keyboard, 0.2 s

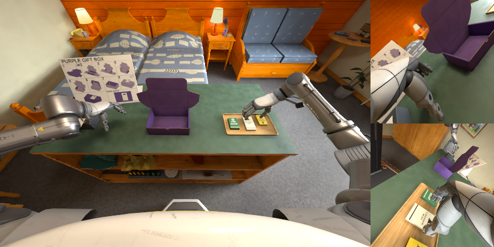R 391 542 448, 0 100 0, -100 0 -1, 74, tips 11 6 134, 24 96 135, 6 96 135, -11 96 131. L -356 497 389, 2 100 4, -35 5 -93, 104, tips 9 10 133, 25 -113 135, 6 -112 135, -11 -113 131. Base. Head 0 52. Camera 626, 0 80 60, 100 0 0

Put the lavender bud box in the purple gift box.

R> f2
